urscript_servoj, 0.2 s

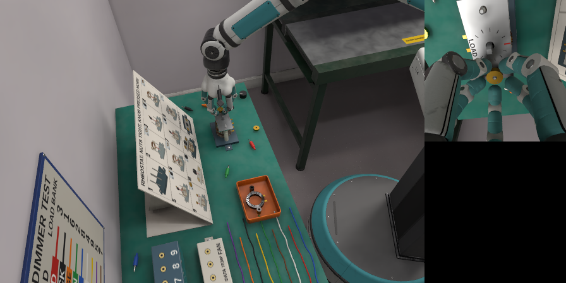R joints 3 57 73 0 50 38, 715 -34 95, 0 0 -100, 76 -65 0, 25, tips 0 -20 146, 20 -6 147, 12 17 146, -12 16 147, -19 -6 146. Torso joints 753. Camera 555 717 884, 16 -60 -78, -98 -17 -7
servoj([0.0537, 1.0016, 1.2657, 0.0007, 0.8726, 0.6564])
rq_move(215)
set_thumb([0.000, -0.020, 0.146])
set_index([0.020, -0.006, 0.147])
set_middle([0.012, 0.017, 0.146])
set_ring([-0.012, 0.016, 0.147])
set_little([-0.019, -0.006, 0.146])
set_torso([0.753])

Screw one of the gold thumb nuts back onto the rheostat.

servoj([0.0529, 1.0014, 1.2664, -0.0007, 0.8730, 0.2044])
rq_move(214)
set_ring([-0.013, 0.017, 0.146])
